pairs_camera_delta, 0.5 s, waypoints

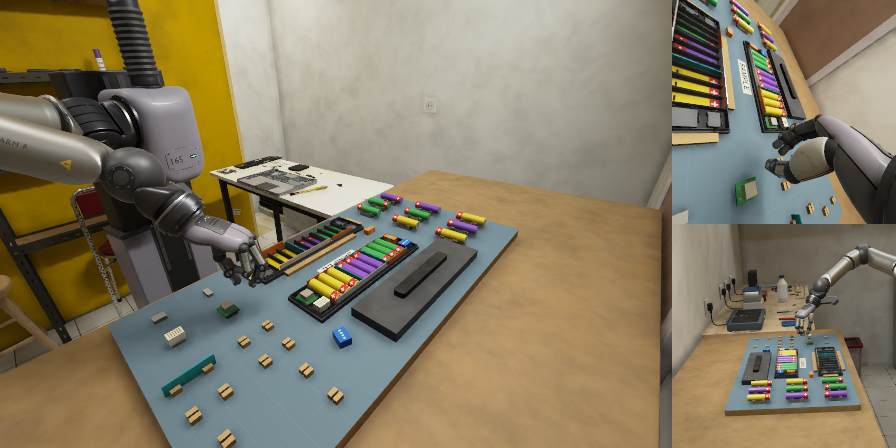R -140 82 467, 11 89 44, 99 -8 -11, 14, tips 13 26 104, 20 53 105, 6 53 106, -8 34 55. Base. Camera 350, -4 -90 -44

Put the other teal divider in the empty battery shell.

position x=-38 y=+66 z=-103 rotation rx=+1.0 ry=+34.1 rz=+16.3 grip=+1 thumb thumb_x=+0 thumb_y=+0 thumb_z=+0 index index_x=+0 index_y=+0 index_z=+0 middle middle_x=+0 middle_y=+0 middle_z=+0 ring ring_x=+0 ring_y=+0 ring_z=-1 | base forward=+0 left=+0 turn_left=+0.0
